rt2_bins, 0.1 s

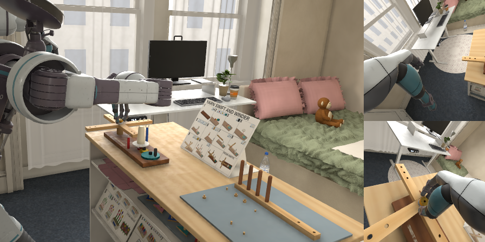R 704 280 115, 0 -2 -100, 92 40 0, 35, tips 21 29 153, 34 85 155, 9 85 154. L 454 576 382, 0 0 -100, -82 -57 0, 119, tips 21 14 152, 30 -130 154, 6 -130 154. Base. Camera -526 -1398 755, 68 67 -29, 71 -70 7

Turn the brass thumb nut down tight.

0 128 128 128 129 128 155 181 128 128 128 128 128 128 128 128 128 128 128 128 128 128 128 0 128 128 128 128 128 128 128 128 128 128 128 128
